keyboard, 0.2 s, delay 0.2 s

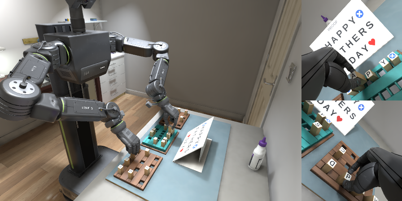R -72 529 562, 0 100 0, 90 0 -43, 7, tips 12 25 104, 13 53 106, 6 36 62, -8 34 56, -18 32 50. L 103 499 707, 0 100 1, -89 0 45, 4, tips 13 -27 104, 13 -50 105, 6 -38 52, -8 -36 47, -19 -35 43. Base. Camera 588, 0 45 89, 100 -1 0

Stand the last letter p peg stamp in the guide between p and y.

R> x7 thumb 1 3 -2 index 2 -5 -3 middle 0 0 -2 ring 0 0 -1 L> f9 s1 x4
